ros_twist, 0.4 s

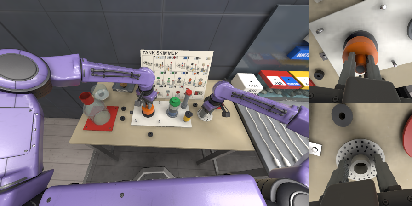R 454 -334 799, 0 0 -100, 41 -91 0, 50. L 485 17 865, 0 -1 -100, -57 -82 1, 21. Base. Head -3 54. Camera 124 -4 1386, 59 -3 -81, -5 -100 0

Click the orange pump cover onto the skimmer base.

right_twist: {linear: {x: 0.000, y: 0.000, z: 0.000}, angular: {x: 0.00, y: 0.00, z: 0.00}}
right_gripper: {position: 0.050}
left_twist: {linear: {x: 0.001, y: -0.002, z: -0.025}, angular: {x: 0.00, y: 0.00, z: 0.00}}
left_gripper: {position: 0.000}
cmd_vel: {linear: {x: 0.000, y: 0.000}, angular: {z: 0.000}}
head: {pan: 0.00, tilt: 0.00}
